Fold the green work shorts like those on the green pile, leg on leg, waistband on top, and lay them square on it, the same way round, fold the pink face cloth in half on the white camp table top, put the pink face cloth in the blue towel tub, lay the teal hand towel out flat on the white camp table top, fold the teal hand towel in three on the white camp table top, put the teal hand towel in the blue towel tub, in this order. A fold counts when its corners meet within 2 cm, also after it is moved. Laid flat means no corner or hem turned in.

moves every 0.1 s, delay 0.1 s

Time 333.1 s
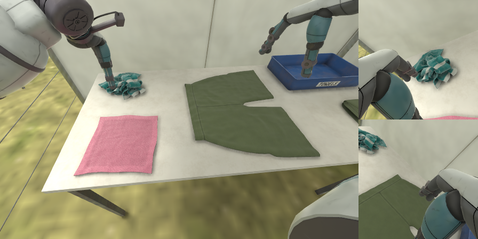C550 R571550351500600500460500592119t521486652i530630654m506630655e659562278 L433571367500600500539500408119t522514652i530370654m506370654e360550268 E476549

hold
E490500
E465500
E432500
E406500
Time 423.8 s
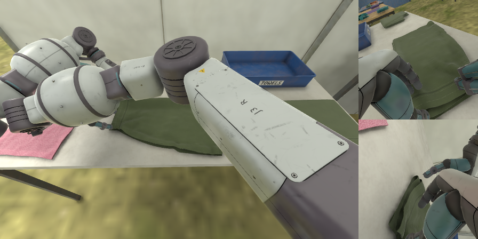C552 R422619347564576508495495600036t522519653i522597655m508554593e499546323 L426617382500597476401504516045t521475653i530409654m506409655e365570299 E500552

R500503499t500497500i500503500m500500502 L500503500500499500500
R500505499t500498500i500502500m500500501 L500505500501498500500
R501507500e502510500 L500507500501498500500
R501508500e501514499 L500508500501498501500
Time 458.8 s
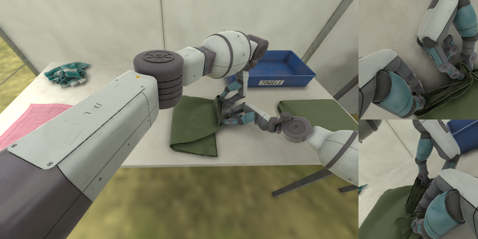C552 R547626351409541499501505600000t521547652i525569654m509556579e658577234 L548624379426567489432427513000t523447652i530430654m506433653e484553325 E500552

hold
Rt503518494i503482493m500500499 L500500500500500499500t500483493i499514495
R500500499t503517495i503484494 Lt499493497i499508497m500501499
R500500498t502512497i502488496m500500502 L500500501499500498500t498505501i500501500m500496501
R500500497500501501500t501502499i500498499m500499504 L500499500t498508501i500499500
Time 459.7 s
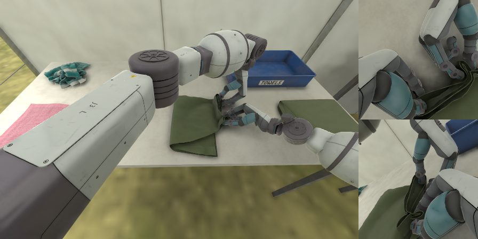C552 R547625350409540500502505600000t521543653i524574655m509553587e659576233 L548624379429569489430430513009t521457653i530427654m506428654e481553326 E500552

R501499498t500495500i499507500m500500503 L500499500t499508500i500496500m500493500
R502499498t500499500i499503500 L501499500500500498500t500504500i500499500
R503498498500500499500t500497500i499506500 L503498500500500496500t500505500i500496500m500493501
R505498499500500498500 L504497500501500495500m500493501
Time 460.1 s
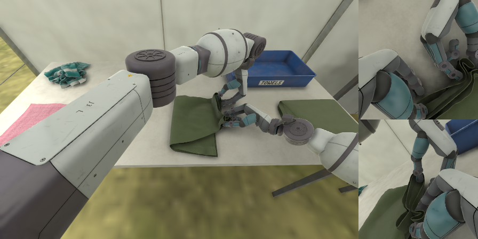C552 R547625349409540500502505600009t521538653i523580655m509554593e659576232 L548623379431571489428432513021t521465653i530424654m506423654e479553327 E500552

R508497499500500498500t500496500 L507496500501500494500t500501500
R512496499500500498500i500499500 L511495500501500493500t500498500i500498500m500499500
R515495498500500498500t500497500i500499500 L513494500502499493500t500497500m500502500
R516494498500500498500i500500499 L514493499502499493500i500501500m500501500
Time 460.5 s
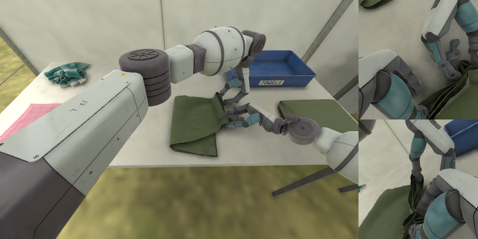C552 R551624348410543500502505600014t521535653i523584655m509554593e661572231 L552622379437577490422439512027t521467653i530421654m506417655e475554328 E500552

R516493498500500498500t500498500i500501500 L513493500502500493500i500499500m500502500e495496502
R515493499500500497500 L510493500501500493500t500501500i500498500m500499500
R514493498501499496500t501498500i500502500 L507492500501500493500m500499500
R512490498502498494500 L505491500501499492500t500502500i500498500m500499500
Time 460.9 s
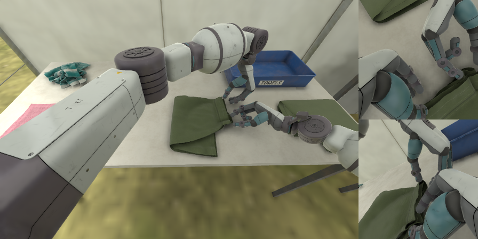C552 R558622348411546500503504600016t521532653i523584655m509554593e663566228 L557619380445583492416446510025t521464653i530420654m506419655e473553329 E500552

R511488498502498492500t500497500i499503500 L504489500501499492500t500502500i500498500m500499500
R510486497503498492500 L503488501501499492500
R510485496503497492500t500497500i500503500 L503487500501500492500t500503500i500497500m500498500e483492505
R511483495503497492500i500501500 L503485501501499491500t500501500i500499500e481487506
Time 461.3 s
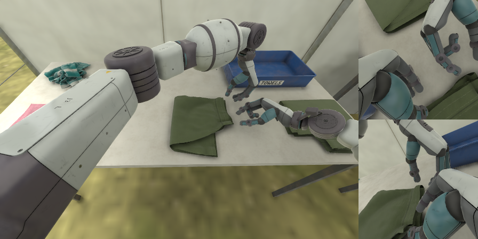C552 R563617347416555500500501600020t521530653i522586655m509554593e665557227 L560615379455589493411456509029t521467653i530418654m506417655e467553330 E500552

R510481495503498492500t500497500i500503500 L502483500501499491500t500503500i500497500m500497500e480491505
R509480495503498491500t500498500i499502500 L501484500500499491500t500501500i500499500m500499500e480497503
R509479495503497491500t500496500i499504500 L500483501501499492500t501504500i500496500m500497500e481494503
R509479495503497492500 L499483502501499492500e481493503
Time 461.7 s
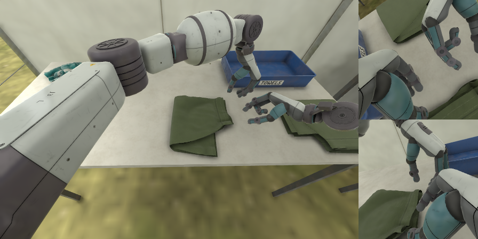C552 R567610345424565500497496600024t521527653i522589655m509554593e667546225 L562609380467594494406468507034t521469653i530415654m506415655e458549332 E500552

R505487497 L500489500i500498500
L500497499t500501500m500499500
R500501500500500500500
hold
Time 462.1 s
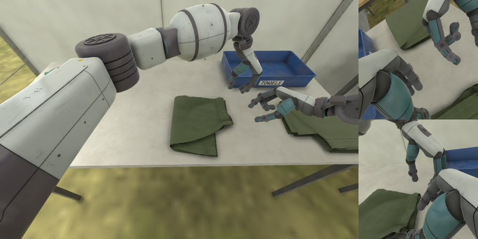C552 R570604343429570500494494600028t521525653i522592655m509554593e668539223 L562604380474596495404474506039t522472653i530412654m506413655e454547333 E500552

R500500500
hold
Rt500496501i500505501m500500504
Rt500485503i502514502m499503523
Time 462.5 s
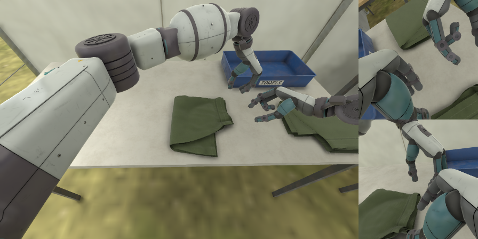C552 R570604343429571500494494600028t521524653i522592655m509554593e668539223 L562604380474596494404474506039t522472653i530412654m506413655e454547333 E500552

Rt500472501i505528501m497527550
Rt501469498i505532497m497567555
Rt500476496i507523496m498565537
Ri504512497m500545512
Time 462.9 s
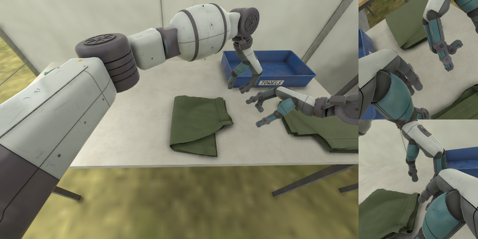C552 R570604343429571500494494600078t521500655i526618656m506578642e667539223 L562604380474596494404474506039t522472653i530412654m506413655e453547333 E500552

Rt500494499m500521500
Rm500511500
hold
hold
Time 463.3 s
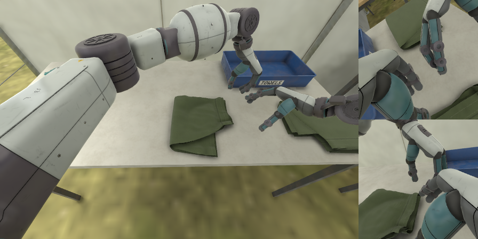C552 R570604343429571500494494600119t521486652i529630653m505627654e667539223 L562604380474596494404474506039t522472653i530412654m506413655e453547333 E500552

B500499501
B499495507
B497489517
L501500501 B495482527
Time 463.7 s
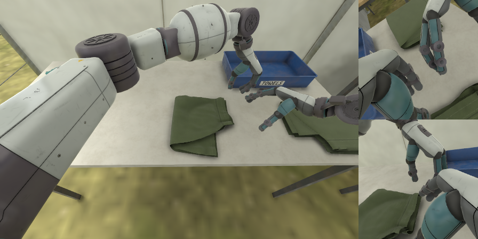C552 R570604343429571500494494600119t521486652i529630653m505630655e668539222 L562604380474596494404474506039t522472653i530412654m506412655e454547333 E500552

B493476536
B492471544
B491467549
B491465552
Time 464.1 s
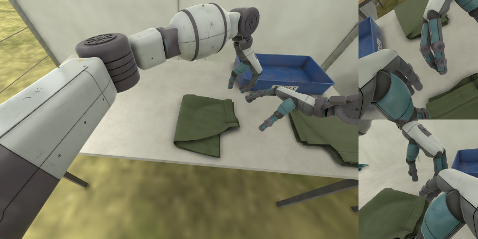C552 R570604343429571500494494600119t521486652i529630653m505630655e666539220 L562604380474596494404474506039t522472653i530412654m506412655e455547334 E500552

B491465552
B492467551
B492470547
B493473541
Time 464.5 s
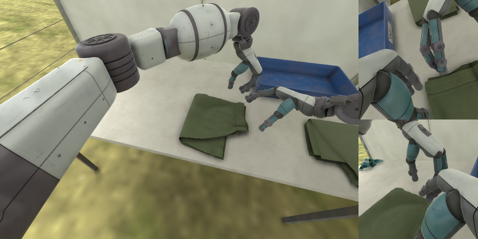C552 R570604343429571500494494600119t521486652i529630653m505630655e666539220 L562604380474596494404474506039t522472653i530412654m506412655e454547334 E500552

B494479532
B496485522
B498492512
hold
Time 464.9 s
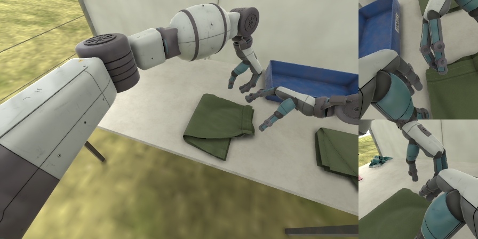C552 R570604343429571500494494600119t521486652i529630653m505630655e667539222 L562604380474596494404474506039t522472653i530412654m506412655e453547333 E500552

hold
hold
hold
hold
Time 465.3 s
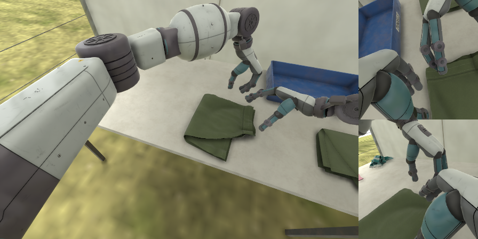C552 R570604343429571500494494600119t521486652i529630653m505630655e668539223 L562604380474596494404474506039t522472653i530412654m506412655e454547333 E500552

hold
hold
E496500
E478500
E453500
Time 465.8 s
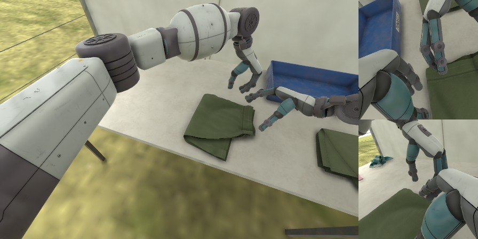C552 R570604343429571500494494600119t521486652i529630653m505630655e668539223 L561604380474596494404474506039t522472653i530412654m506412655e453547333 E500552

E434500
E436500
hold
hold
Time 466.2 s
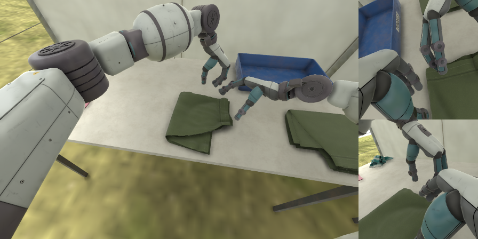C552 R543604357431571484472494596119t521486652i529630653m505630655e665539261 L527604391476596489405474485039t522472653i530412654m506412655e432547321 E487552

hold
hold
hold
hold
hold
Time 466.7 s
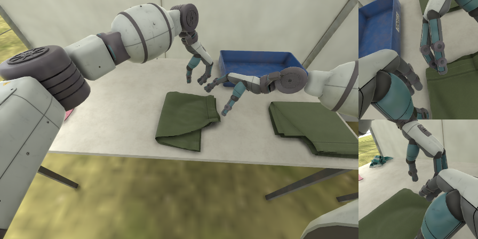C552 R534604360432571479465494593119t521486652i529630653m505630655e662539274 L515604393477596487406474478039t522472653i530412654m506412655e426547316 E483552

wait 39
R502498500501499499500t500502501i500497501m500498500 L497499498500498500500
R504497500502499499500i500498501m500499500 L493497496501496499500m500499500
R505496499502498498500t500501501 L490496495502494499500
R504496499503498498500t500501500m500499499 L490496494502494499500t500501500i500499500
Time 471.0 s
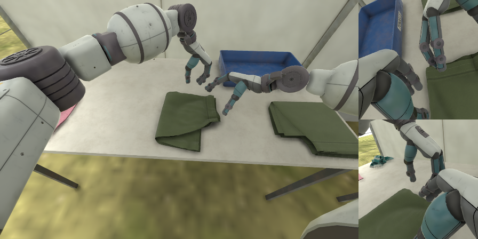C552 R535604360433572480464493593119t521488652i529629654m505629655e662538273 L513603392478597487407475474039t522472653i530412654m506412655e423547316 E483552

R505495500503498498500m500499500 L490496494501493499500
R505495499503498498500t500502501i500498501 L490496494501493499500
R505495500503498497500m500499500 L489496494501493499500
R505495499503498497500t500502501m500498500 L489496493501493499500t500501500i500499500m500499500
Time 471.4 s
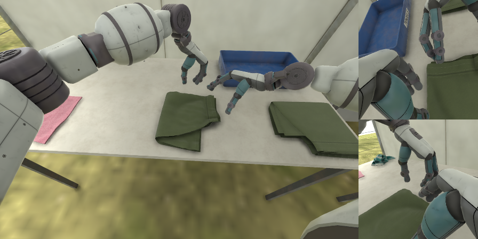C552 R537602360436575481461490591118t521489653i529627654m505628655e663534272 L509602389480597487410477464041t521473653i530411654m506412655e414547313 E483552

R505494499503498497500t500503501m500499500 L488496493502492499500
R505494500503498498500t500506502i500497501m500499501 L488496493502492499500m500499500e478494492
R504495500504497497500t500501500i500498500m500498500 L488496492502492499500
R504495500504497497500t500503501 L488495492502491499500
